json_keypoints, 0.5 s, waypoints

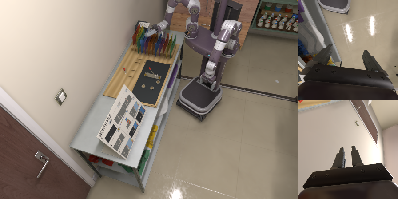R 411 -395 316, 99 -11 2, 8 87 48, 23. L 399 227 116, 0 0 -100, 0 100 0, 94. Base. Camera 1455 699 1482, -39 -43 -81, -68 73 -6
{"right": {"points": [291.5, -382.7, 314.6, 409.0, -414.0, 306.0, 412.6, -376.6, 326.7]}, "left": {"points": [398.5, 227.0, 235.7, 398.8, 284.4, 115.9, 398.8, 170.4, 115.5]}, "base": [0.0, 0.0, 0.000]}

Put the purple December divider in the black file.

{"right": {"points": [294.5, -381.3, 314.4, 411.9, -412.6, 305.3, 415.7, -375.2, 326.0]}, "left": {"points": [401.0, 228.1, 234.2, 401.1, 285.3, 114.4, 401.0, 171.3, 114.1]}, "base": [-47.6, -6.3, -0.110]}
